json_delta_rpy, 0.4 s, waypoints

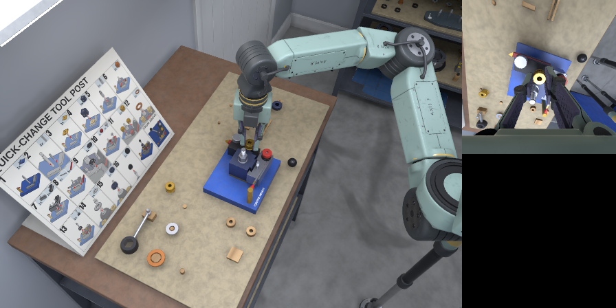R 673 -24 126, 0 0 -100, -93 -36 0, 21. Base. Camera 421 551 906, 28 -53 -80, -87 -48 1

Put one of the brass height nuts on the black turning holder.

{"arm": {"position": {"x": -0.3, "y": -0.5, "z": -1.1}, "rotation": {"roll": 0.1, "pitch": -0.1, "yaw": -31.8}, "grip": 0.30}}
